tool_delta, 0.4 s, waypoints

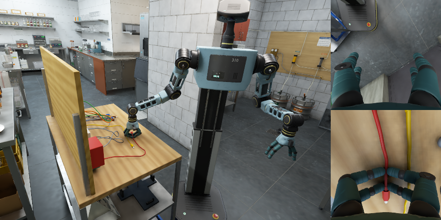R -197 696 1108, 0 100 -2, -95 0 -32, 2, tips 19 -9 109, 19 9 109, -19 10 109, -19 -10 109. L 674 587 822, 0 100 0, 100 0 -6, 112, tips 19 66 131, 19 -66 131, -19 -66 131, -19 66 131. Base. Camera 1540, 2 39 92, 100 -5 0

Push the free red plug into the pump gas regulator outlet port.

R500500500500500500498t500508495i500490493m500489493r500510493 L499500500500500501500t500500500r500500500 B501500500
